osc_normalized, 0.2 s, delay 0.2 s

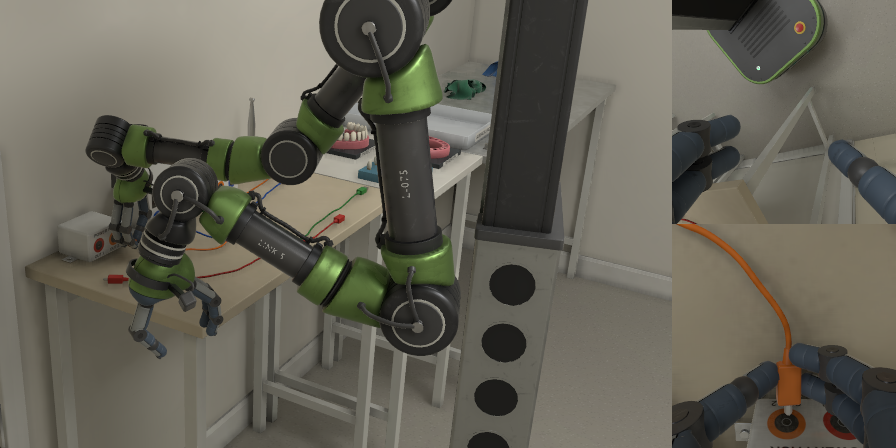R 623 -255 41, 3 0 -100, 17 99 0, 8, tips 0 -11 144, 12 12 146, -12 16 146. L 332 211 126, -15 -30 -94, 69 65 -32, 59, tips 0 39 145, 12 -37 147, -12 -37 147. Base. Camera -80 1243 769, 18 -91 -39, -98 -21 5

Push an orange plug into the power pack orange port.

[0.025, -0.006, -0.023, 0.005, 0.063, -0.029, 1.00, 0.000, 0.000, 0.000, 0.000, 0.000, 0.000, 0.000, 0.000, 0.000, 0.000, 0.000, 0.000, 0.000, 0.000, 0.000, 0.06, 0.000, 0.000, 0.000, 0.000, 0.000, 0.000, 0.000, 0.000, 0.000, 0.000, 0.000, 0.000]
